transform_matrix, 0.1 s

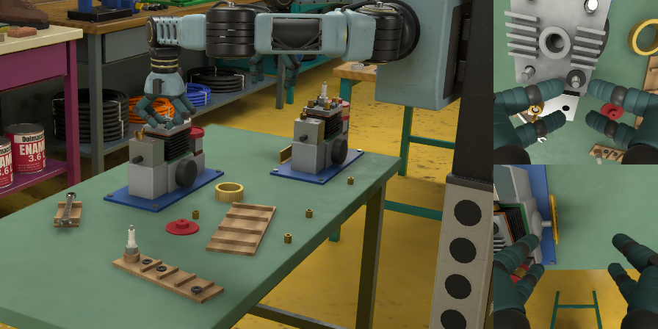R 491 -126 207, 0 -1 -100, 100 7 0, 75, tips 19 -45 131, 19 46 131, -19 46 131, -19 -45 131. L 538 277 156, 0 0 -100, -97 -25 0, 19, tips 19 18 109, 19 -18 109, -19 -18 109, -19 18 109. Base. Camera -489 1617 648, 49 -81 -32, -85 -53 3
right matrix: -0.074 0.997 0.004 0.491 0.997 0.074 -0.008 -0.126 -0.008 0.004 -1.000 0.207; gripper: 0.075; thumb: 0.019 -0.045 0.131; index: 0.019 0.046 0.131; middle: -0.019 0.046 0.131; ring: -0.019 -0.045 0.131
left matrix: 0.247 -0.969 -0.004 0.538 -0.969 -0.247 -0.004 0.277 0.003 0.005 -1.000 0.156; gripper: 0.019; thumb: 0.019 0.018 0.109; index: 0.019 -0.018 0.109; middle: -0.019 -0.018 0.109; ring: -0.019 0.018 0.109
base: 0.000 0.000 0.000

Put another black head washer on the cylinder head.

right matrix: -0.074 0.997 0.005 0.491 0.997 0.075 -0.007 -0.126 -0.007 0.004 -1.000 0.208; gripper: 0.074; ring: -0.019 -0.046 0.131
left matrix: 0.247 -0.969 -0.004 0.538 -0.969 -0.247 -0.004 0.276 0.003 0.004 -1.000 0.173; gripper: 0.020
